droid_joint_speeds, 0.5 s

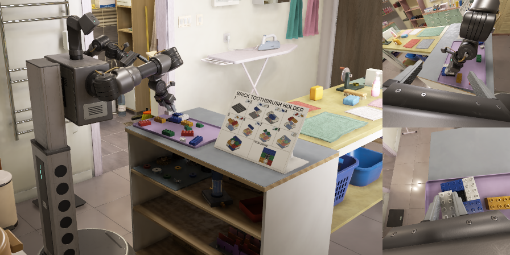R joints 103 -4 -118 90 -53 -22 -14, 615 46 64, 56 17 -81, 29 -96 -1, 30. L joints 68 54 -36 132 -64 -4 -101, 506 167 291, 49 -75 -44, -85 -32 -42, 110. Torso joints 717. Base. Camera -842 -2090 870, 56 75 -33, 80 -60 0

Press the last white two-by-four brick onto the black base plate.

[-0.07, 0.00, -0.04, -0.03, 0.05, -0.05, -0.04, 1.00, 0.00, 0.00, 0.00, 0.00, 0.00, 0.00, 0.00, 0.00, 0.000, 0.000, 0.000, 0.000]
